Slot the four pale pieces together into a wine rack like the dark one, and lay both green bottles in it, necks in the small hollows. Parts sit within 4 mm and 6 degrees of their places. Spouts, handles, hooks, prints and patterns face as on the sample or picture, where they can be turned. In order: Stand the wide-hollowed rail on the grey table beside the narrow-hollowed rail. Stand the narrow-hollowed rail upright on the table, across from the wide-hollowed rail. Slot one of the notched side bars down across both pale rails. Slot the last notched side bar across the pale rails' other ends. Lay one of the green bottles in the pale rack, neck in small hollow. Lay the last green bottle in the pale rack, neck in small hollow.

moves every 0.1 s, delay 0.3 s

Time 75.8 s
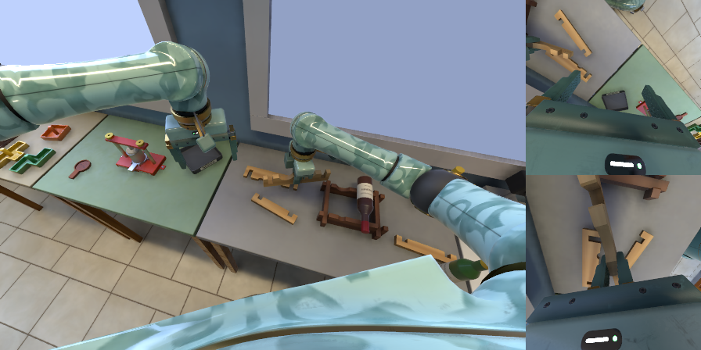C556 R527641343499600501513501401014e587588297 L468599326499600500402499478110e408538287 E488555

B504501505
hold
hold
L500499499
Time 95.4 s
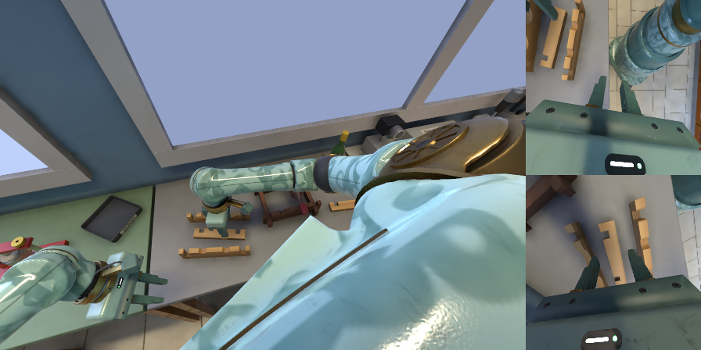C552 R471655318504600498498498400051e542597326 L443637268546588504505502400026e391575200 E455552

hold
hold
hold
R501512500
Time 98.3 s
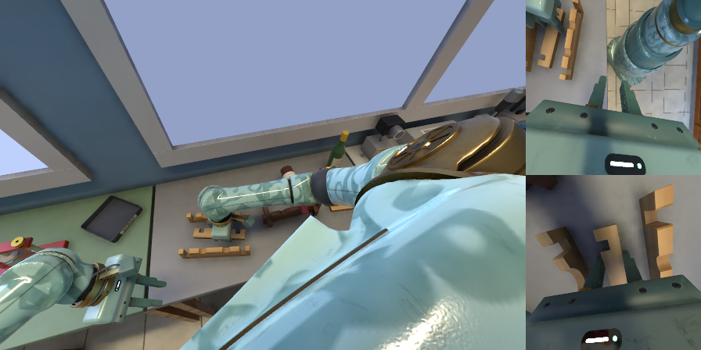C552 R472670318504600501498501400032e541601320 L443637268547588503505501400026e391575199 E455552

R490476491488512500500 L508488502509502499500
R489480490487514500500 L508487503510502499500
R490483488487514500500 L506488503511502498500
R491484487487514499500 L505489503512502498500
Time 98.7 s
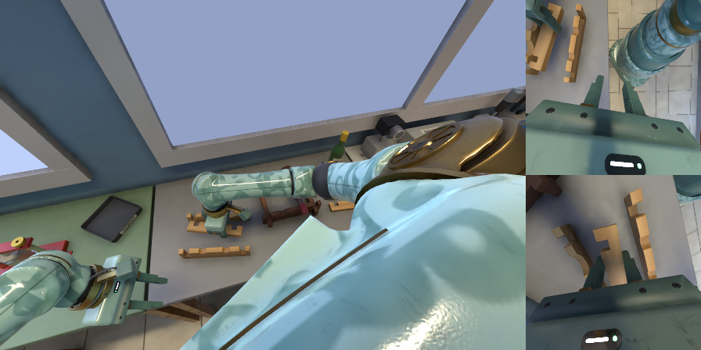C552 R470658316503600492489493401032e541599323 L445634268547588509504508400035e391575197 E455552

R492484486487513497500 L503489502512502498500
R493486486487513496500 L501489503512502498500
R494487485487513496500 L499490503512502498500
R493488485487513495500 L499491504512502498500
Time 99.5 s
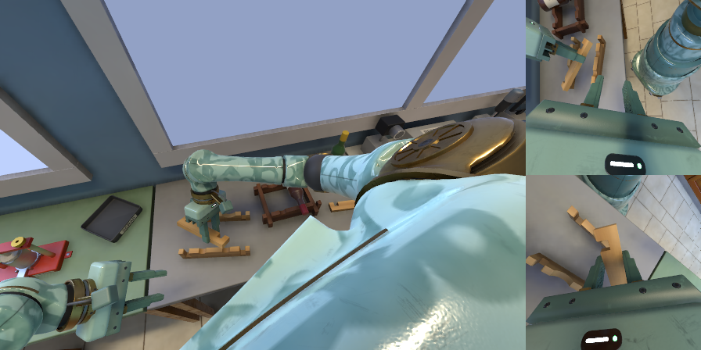C552 R462645305499590456451461422032e536596326 L447625271553578533499540408035e391577185 E455552

R483493490489512490500 L504500512513502498500
R483494491489512491500e481500495 L506502513513501498500
R485494493491511492500 L507503513512501499500
R490496494493508494500 L508504510510501499500
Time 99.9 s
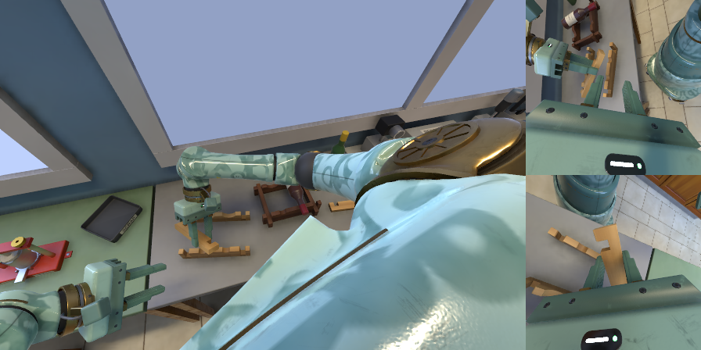C552 R457641300500581441433456440032e530595326 L448623274556569545497556417035e393580181 E455552

R494497497495506496500 L507504508507501499500
R497499499 L504503505
R499499499499501499500
hold
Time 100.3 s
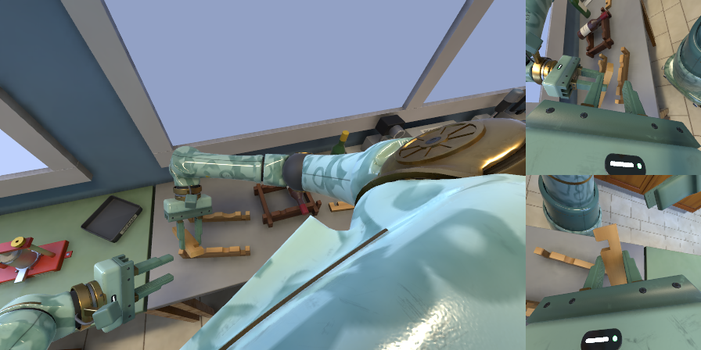C552 R451639297500572430420458457032e523594324 L450624280559560555497570428035e397585180 E455552

hold
R500500500
hold
L503501503
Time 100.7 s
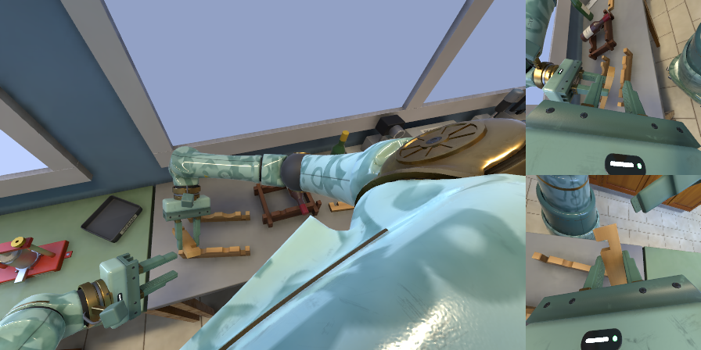C552 R450639296499570428418459460032e522594324 L451625281559558556497572430035e398586181 E455552

L508505509
L513509514
L515512515
L515512513
L512511511
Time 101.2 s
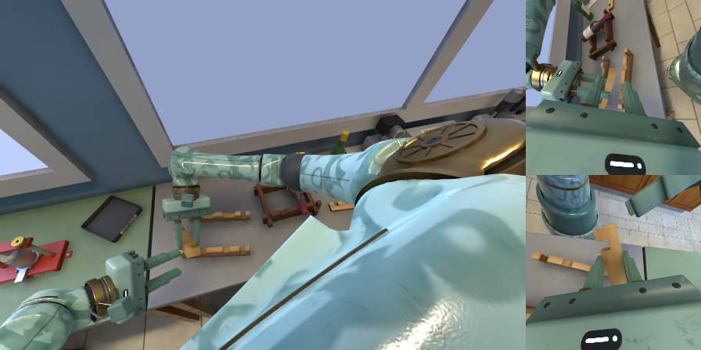C552 R450639296499570428418459460032e522594324 L454627284559558556497572430035e399588183 E455552

L508508507
L505505504
hold
L501500500
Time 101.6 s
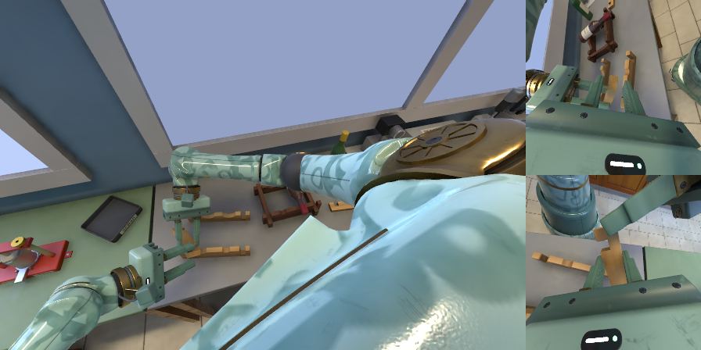C552 R450639296499570428418459460032e522594324 L459632289559558556497572430035e402592189 E455552

hold
L500500500500500500465
hold
hold
hold
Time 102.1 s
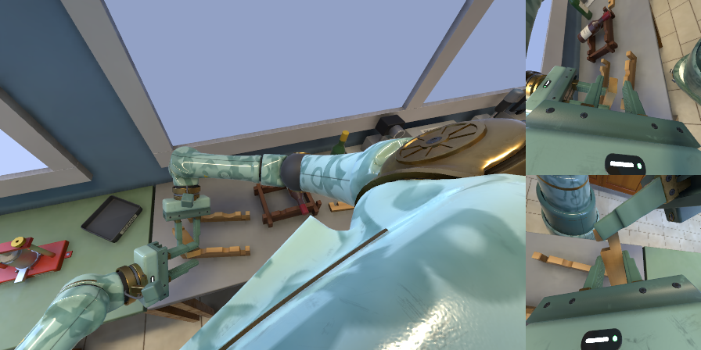C552 R450639296499570428418459460032e522594324 L460633290559558556497572430035e403593190 E455552

hold
hold
R501499500500500500519
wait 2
R500500500
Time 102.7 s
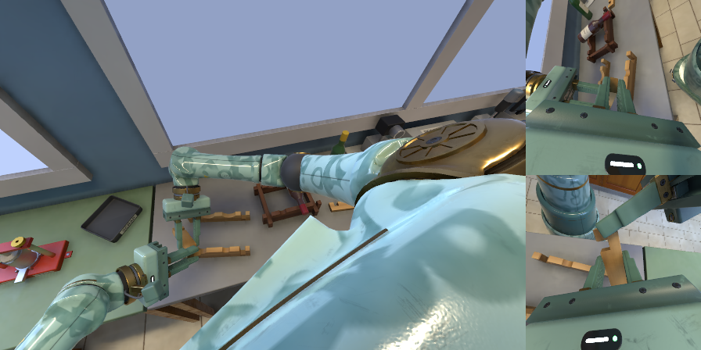C552 R450639296499570428418459460032e522594324 L460633290559558556497572430013e403593190 E455552

R500497503
R500490509
R500486514
R501486515 L501499500
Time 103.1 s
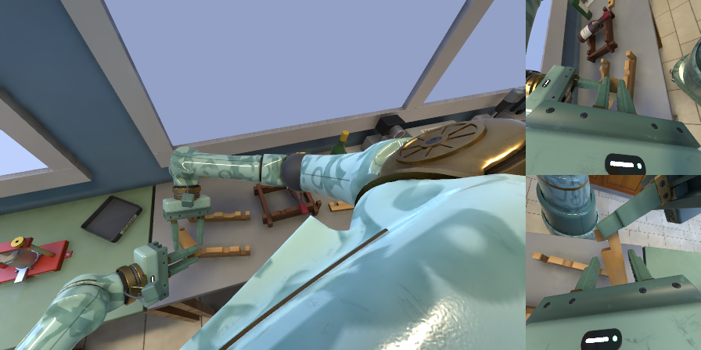C552 R451639296499570428418459460051e522594324 L460633290559558556497571430013e403593190 E455552

R503490512500499501500 L501499500501501502500
R506493509501498502500 L503498500501503504500
R512495509501496503460 L505496501501506508500
R518494513502494504460 L507495501501509511500
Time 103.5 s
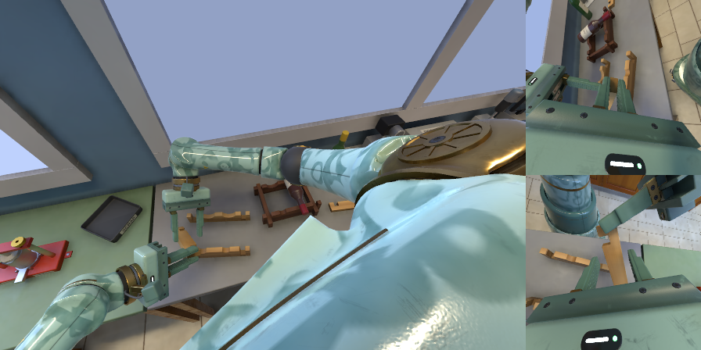C552 R450634301499570428418459460051e522591327 L460633290559558556497571430013e403593190 E455552

R522493515503492505460 L508495502501511514500
R523492516503491506500 L509495502501512515500
R522493516503491506500e516497506 L511497502501512515500
R520494515503491506500 L512501503502512515500
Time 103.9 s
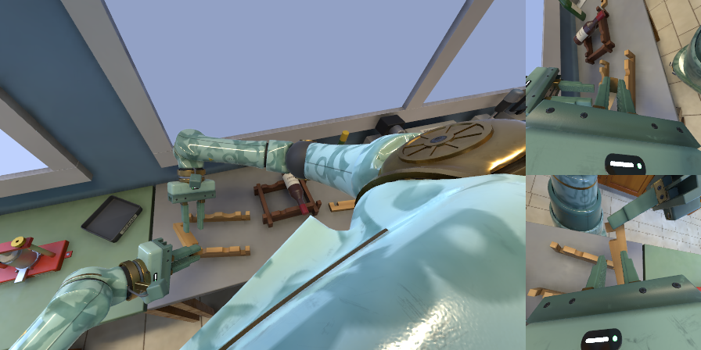C552 R455632306500571430422456455011e526589330 L462632290557563552484571432013e403592194 E455552

R519495513503490506500 L514505504502512516500
R518496512503490506500 L515508504501512516500
R516497511503491506500 L517511504501512515500
R515497510503491506500 L518513504501512515500
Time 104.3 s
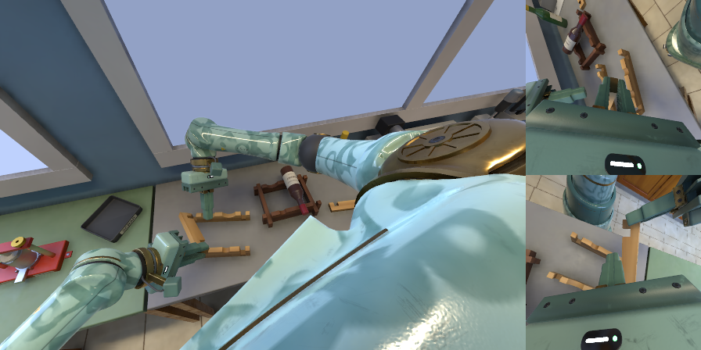C552 R464629313502575433433452444000e534588333 L466631291550574544457566438013e402589204 E455552

R514497509504490506500 L518514505502512515500
R514498509504490507500 L517514505502512515500
R513499508504490507500 L516514504501512515500
R513500506504491507500 L516512503501512516500
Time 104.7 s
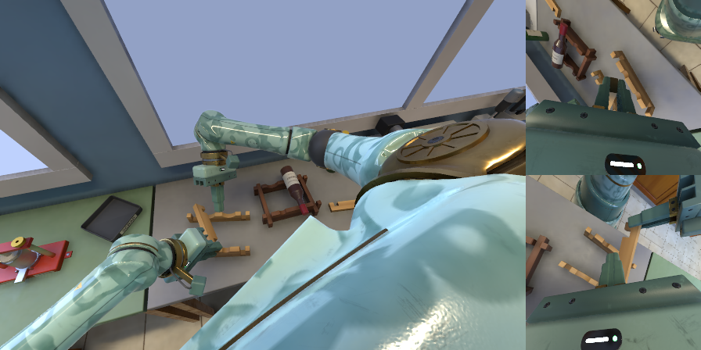C552 R471627318504578437446449433000e539586335 L472636293540584537433554449013e406589215 E455552

R512501505504491507500 L514510502502512516500
R511503505504490507500e511506495 L512509501502512515500
R510505503504490508500 L510509501501512515500
R510508502505490508500 L509508500501512515500
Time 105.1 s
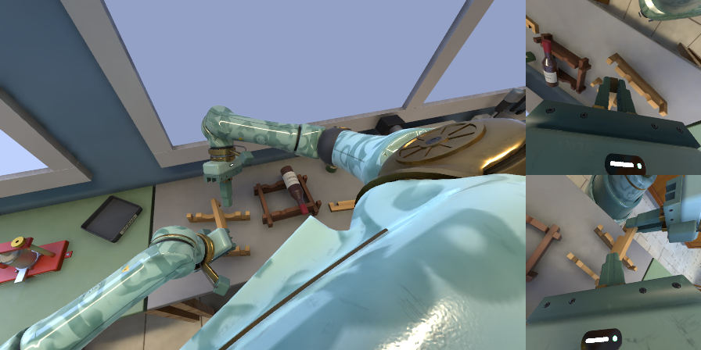C552 R476627321505582443462449423000e544585336 L479642295526591533415538463013e414589226 E455552

R510513502505490507500 L508510500502512515500
R508521501504491507500 L506515499502512515500
R505526500503492506500 L503518499501510512500
R503526500503495504500 L502517500501506508500
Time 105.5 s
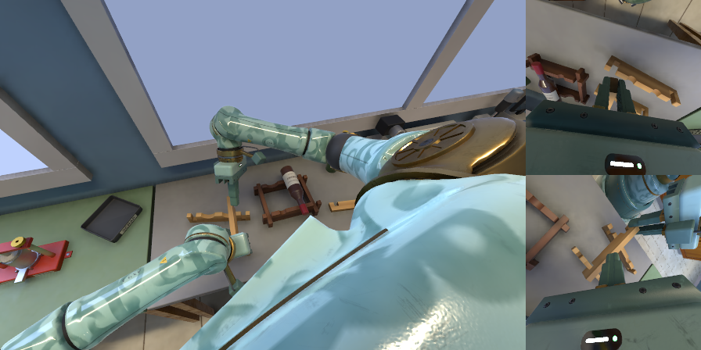C552 R481629323503586449479450416000e550588334 L484645296511594531404518480013e421588234 E455552

R502519500502497502500 L501512500501503504500
R501509500
hold
L500500499500500500500
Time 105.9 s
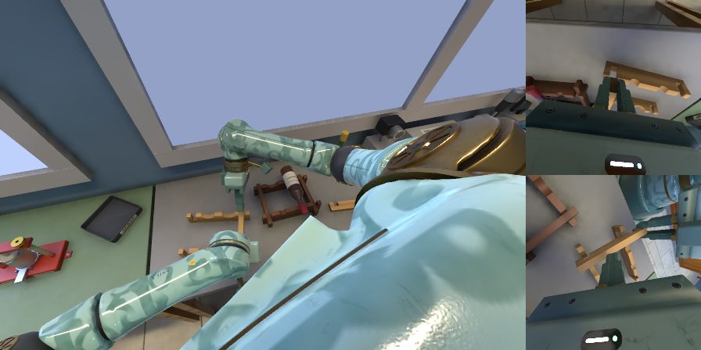C552 R483639324501588453493453412000e552594328 L485652296499595532400501494013e427589238 E455552

R500499499
R500505500e498505495 L500503500e500498502
R500515500 L500509501
R500521500 L500513502501500500500
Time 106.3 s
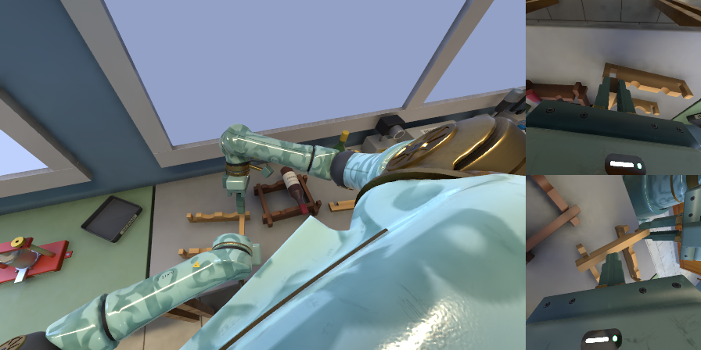C552 R483641324501589454494454411000e552595327 L485654296498595533400499495013e428589238 E455552

R500519500 L500514501
R500515500 L500512499
R500513499 L499513499
R500514500 L499515499
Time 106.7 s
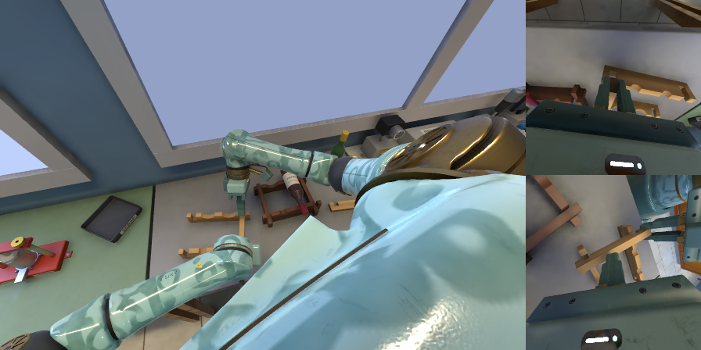C552 R483647324501589454494454411000e551598324 L485657297498594533400499495013e429590238 E455552

R500515501 L499516499
R500512500 L500512499
R500506500 L500508499
L500504499
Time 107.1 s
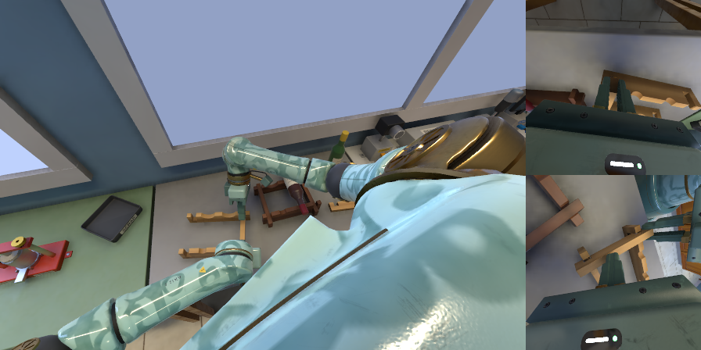C552 R483653324501589454494454411000e549600321 L485662297498594534400499495013e430591237 E455552

hold
hold
R501500500 L500505498
R500501500 L500507498
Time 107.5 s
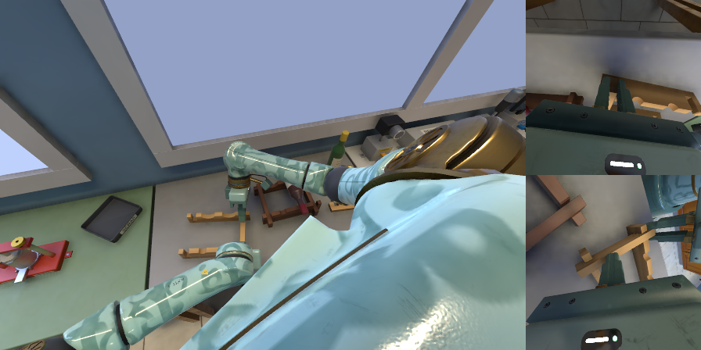C552 R483656324501589454494454411000e549601320 L485665297497594534400499495013e431592236 E455552

R500503500501500500500 L500508498500500499500
R500504500e498504495 L500507498
R500506499500500500500 L500507498498500500500
R500507500499500500500 L501507499
L501506499498499500500
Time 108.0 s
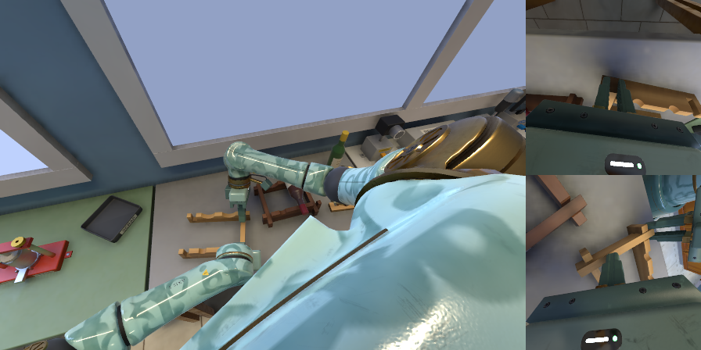C552 R483657324501589454494455411000e549601320 L485666297498594535400500495013e431593236 E455552

R500501500 L501504499
hold
hold
R500503500 L500504499
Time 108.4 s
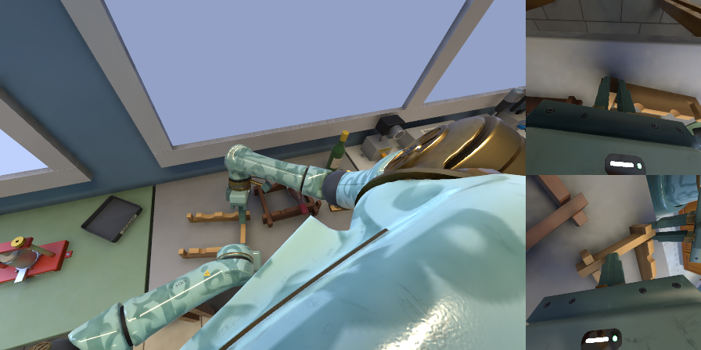C552 R483659324502589454494454411000e548603318 L485668297498594534400499495013e432594236 E455552

R500507501 L500506499
R500509500 L500506499
R500509500 L500505499
R501509500
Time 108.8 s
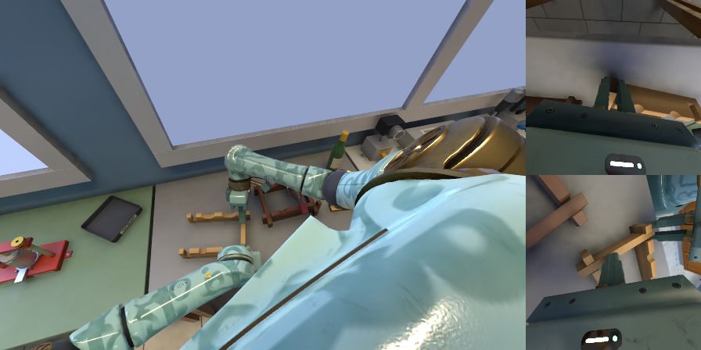C552 R483660324502589454494454411000e547603318 L486668297498594535400500494013e432594235 E455552

R501509500 L500501499
R501509500 L500504499
L500507499
L500508499
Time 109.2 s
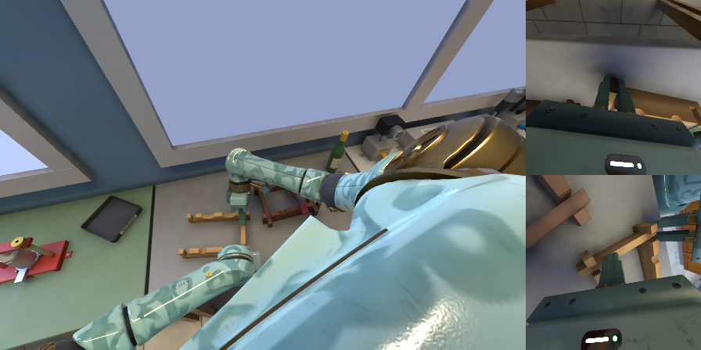C552 R483663324501588453494454412000e546603317 L485670297498594533400500494013e433594236 E455552

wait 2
R501506500 L500504499
R500504500 L500501500e498498502
R500502500 L500500500
R500499500 L500500500500501500512
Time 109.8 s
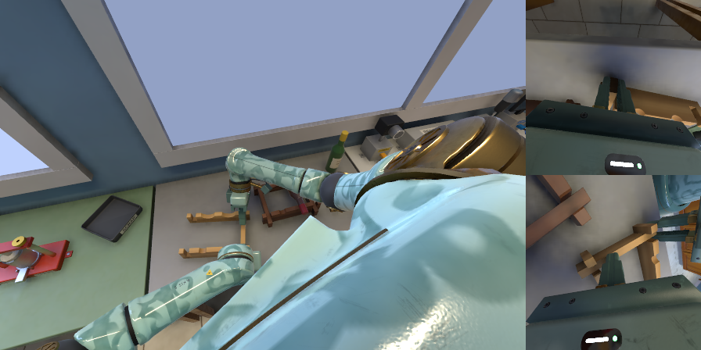C552 R483663325501588453495453412000e546603318 L485670298497594533400499494013e433594236 E455552

R501496500
R501493500 L500498499
R500488499 L500490496
R500482499 L500480494
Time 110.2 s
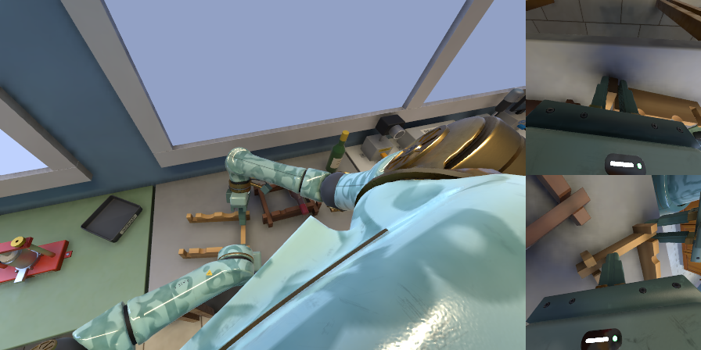C552 R483662324501588453494454412000e547603317 L485670297498594533400500494025e433594236 E455552

R500476500 L500471491
R501470501500499500540e507490511 L499466488
R506461500502498500540e513486515 L492467487499500500500
R513452499504497501540e521479520 L483472487498501500500
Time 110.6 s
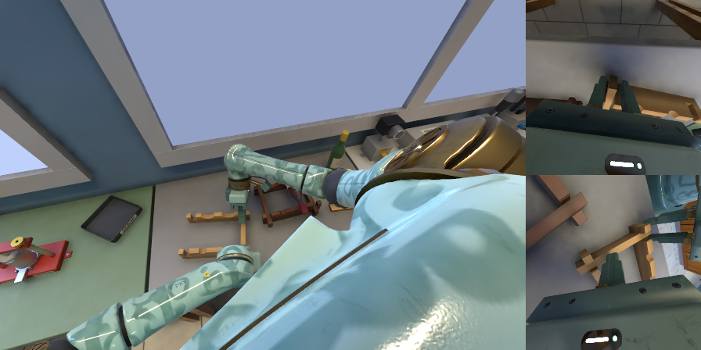C552 R483658324501589454494454411000e548602319 L486666295498594533400500495025e431593236 E455552

R519448499506497501516e527473523 L475481488496501500500
R524449499507496501500e529469522 L471488489496501499500
R532456500508495501500e535468517 L469494489496501499500
R540466502509494501500e541469510 L469498488496501500500
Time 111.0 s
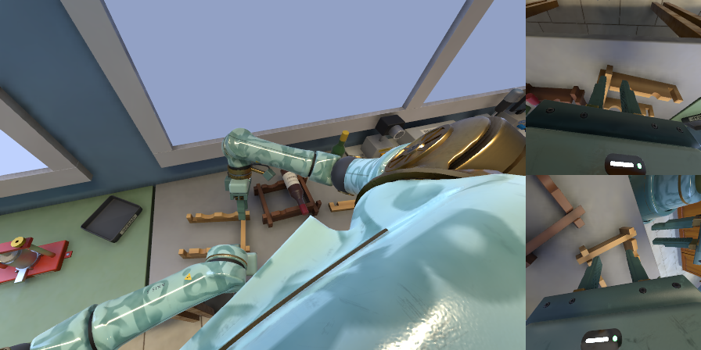C552 R486642324502590457497457410044e554596326 L482653290498595532400500495025e422589234 E455552

R548487505509495501500e548477496 L475502489497501500500
R552508507508495501500e551485482 L483505490498501500500
R552523509507496501500e550491472 L490507491
R550529510506497501500e544495467 L494507492
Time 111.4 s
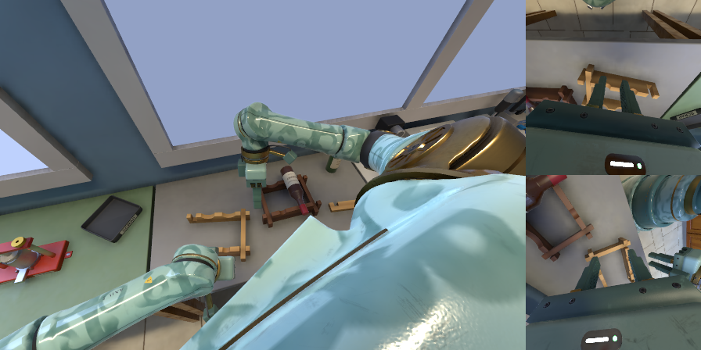C552 R499624325502595470503470405050e569583333 L470650285500596526400501497025e412584229 E455552

R549528513505497500500e539497465 L495504492501500500500
R550525515504497500500e533499462 L494502493502499501500
R552523516503498500500e528501460 L493500493502499501500
R553521517503499500500e523503460 L493498493502499500500
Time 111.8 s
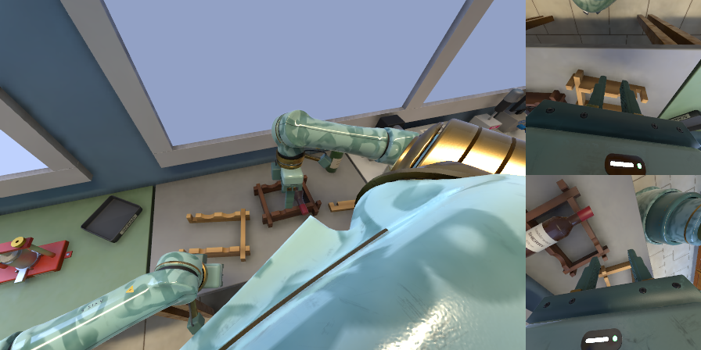C552 R519631328501598480509480403050e590579322 L464652282500597525400501498025e408584225 E455552

R554518519e517505462 L492497493503499500500
R554517519502500499500 L491496493503499501500
R554517519502500499500 L491495492503500501500
R553519519502499499500 L491495493503500501500
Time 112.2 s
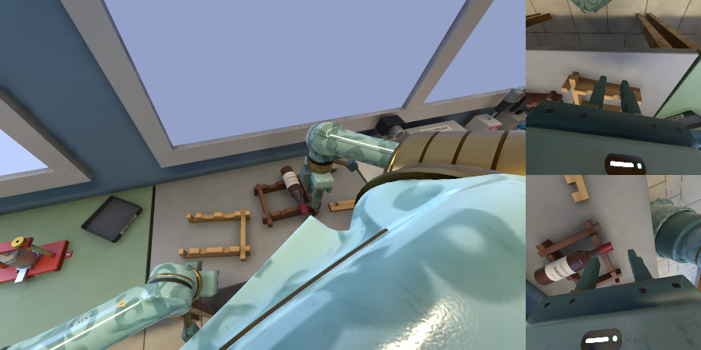C552 R540640336500599484513484402050e602579306 L461652279499596527400500497025e405584220 E455552

R550522518502499500500e499511480 L492495494503499501500
R545524515502499500500e495514483 L493495495
R532524509 L495497495501499500500
R518521504502500499500 L497498497501500500500
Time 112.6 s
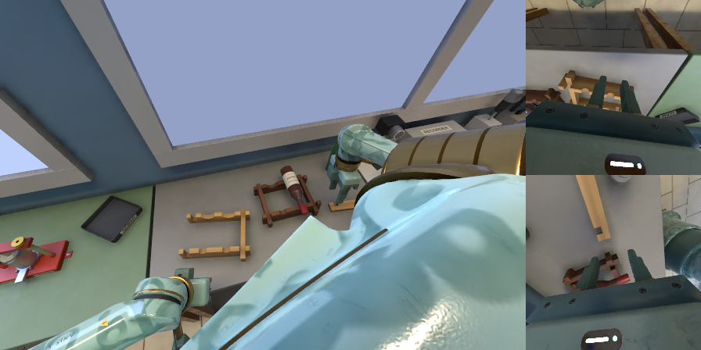C552 R563647344501599486513486402050e606581295 L458651276498595532400499496025e402584215 E455552

R507514501 L499500499501500500500
L499500500
hold
hold
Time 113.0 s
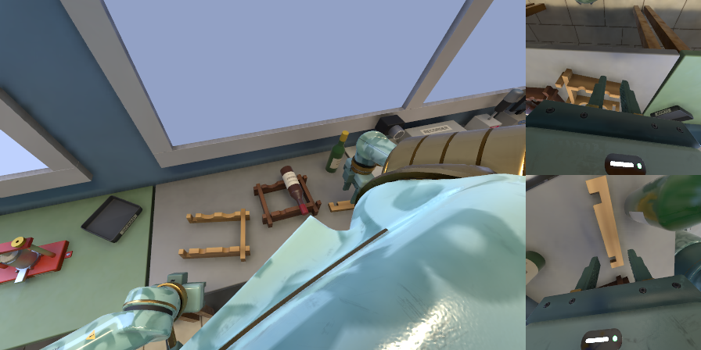C552 R576657349501599488514488402050e604585290 L456649274497594534400499495025e400583212 E455552

R502511499
R503523498
R501527497
R501524497
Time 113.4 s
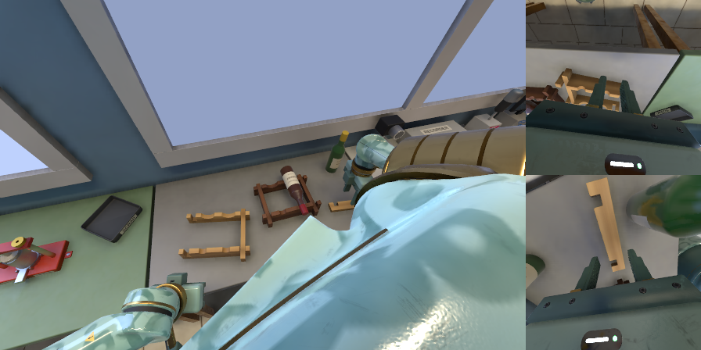C552 R577658349501599489514489402050e603586289 L456649274497594534400499495025e400583212 E455552

R500517497
R500510498
hold
hold
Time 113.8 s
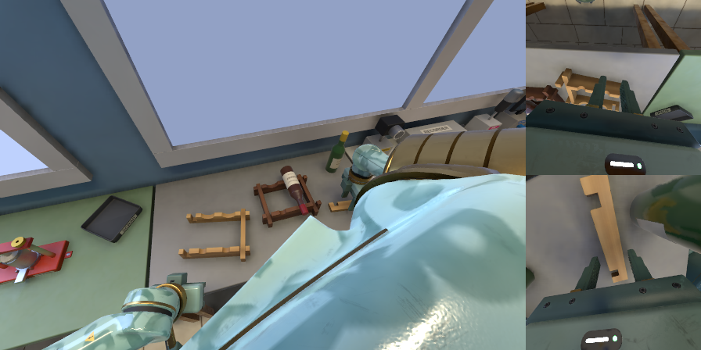C552 R578668348501599489514488402050e600590289 L455649274497594534400499495025e400583212 E455552

hold
R500500500500500500460
R500500500500500500460
R500499500500500500460
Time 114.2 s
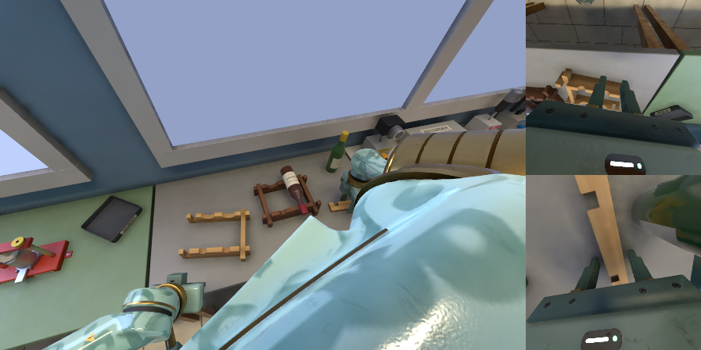C552 R578671347501599489514489402050e599592289 L455649274497594534400499495025e400583212 E455552

hold
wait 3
R500490502e502499499
R499480505 L500499500
R490470506498503503500 L501494504502499499500
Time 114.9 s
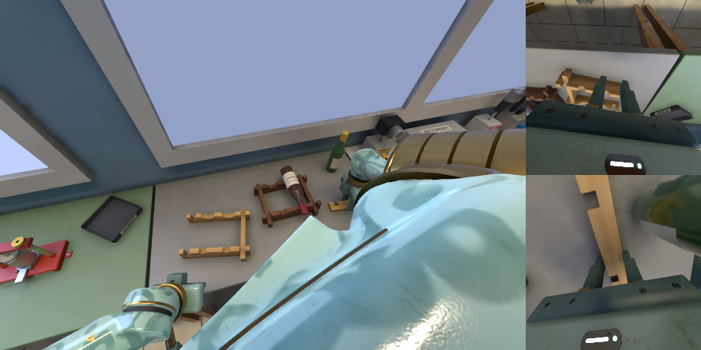C552 R578671347501599489514489402032e599592289 L456649274497594534400499495025e400583212 E455552

R478464507495506505500 L503488509504499498509
R466464504492509508500 L504482513505498497500
R457467502490512510500 L504478516506498497500e498493505
R453470500488513511500 L505477517507497496500e498493505
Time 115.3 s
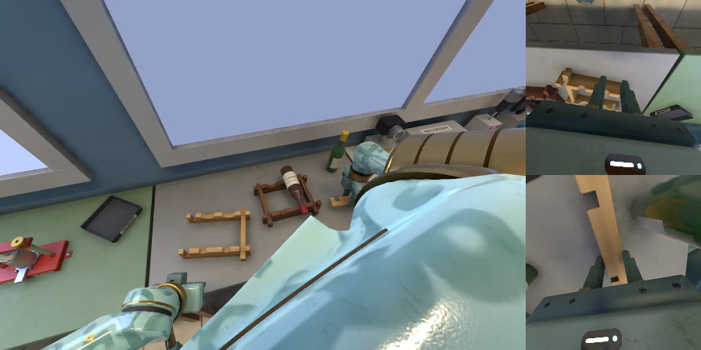C552 R576663349500599488513488402032e601589290 L456648274498594535400500494025e400583212 E455552

R452471499488513511500 L505478517508497496500e498495504
R451473498489514511500 L505478517507498496500
R448475497489514511500 L505479516507498496500
R446476495489514511500 L506481515506497496500
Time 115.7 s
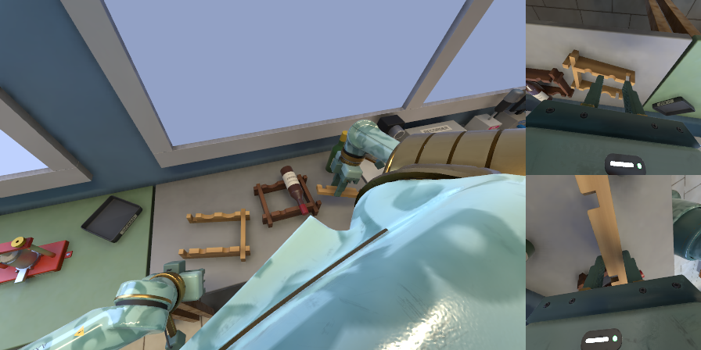C552 R560650350485596476500476403032e602584299 L457640281500590543400505491034e399581214 E455552

R445477493488514511500e489505512 L506482514505497495500
R445480491488514511500 L505483513505498495500
R443481490489513511500 L504485512505498496500
R441482490489514511500 L505486512504498496500
